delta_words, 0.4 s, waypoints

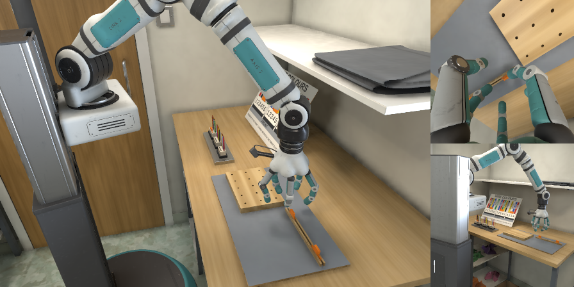R 177 533 665, -1 100 0, 98 1 20, 94, tips 0 -54 147, 27 -9 147, 33 45 147, -32 45 146, -27 -9 147. Base. Camera 630, -2 48 88, 100 4 0

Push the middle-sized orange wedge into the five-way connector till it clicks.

R right 48 down 15 near 109 tipaway 0 close 1t500500500i500500500m499500500r500500500l500500500
